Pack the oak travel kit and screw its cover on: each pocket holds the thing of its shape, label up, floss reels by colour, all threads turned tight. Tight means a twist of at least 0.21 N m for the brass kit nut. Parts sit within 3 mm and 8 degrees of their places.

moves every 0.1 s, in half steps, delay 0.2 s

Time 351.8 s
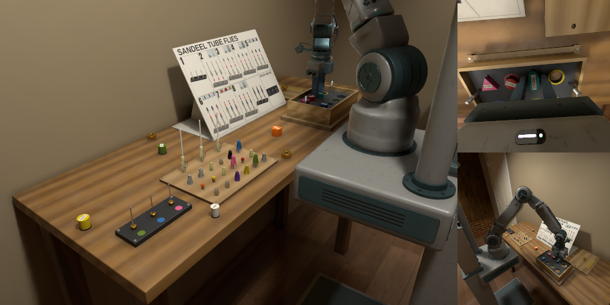C527 R575605566500600500562500579030e563483507

R439466488500506500511
R416478467500500500500
R409486446500492500500
R406492428500486500500
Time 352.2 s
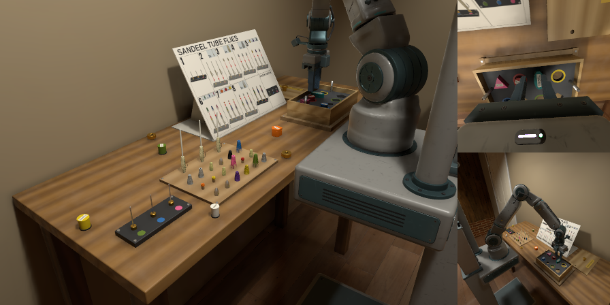C527 R569599565500600500563500577035e560480501

R407494424500484500500
R408498421500484500500
R410498419498486501500e471482446
R410498419498488501500
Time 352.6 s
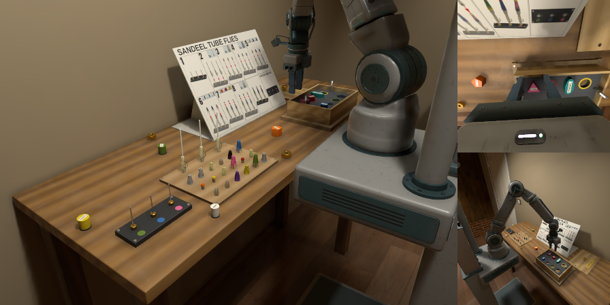C527 R551597552500600500557499582041e555475491

R410498421500490500500
R412500420500494500500
R410500421500496500500
R408502421
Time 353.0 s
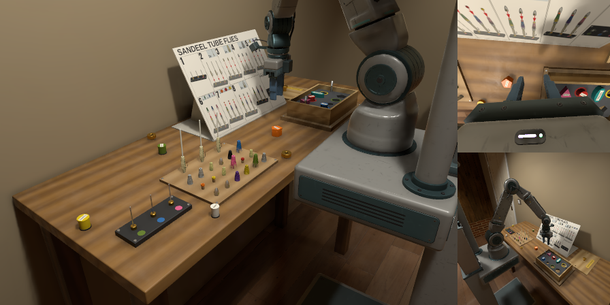C527 R530596533500600501549499587041e548471477

R409502423499500502500
R407502424499504502500
R405502426498506501500
R402504429500508500500
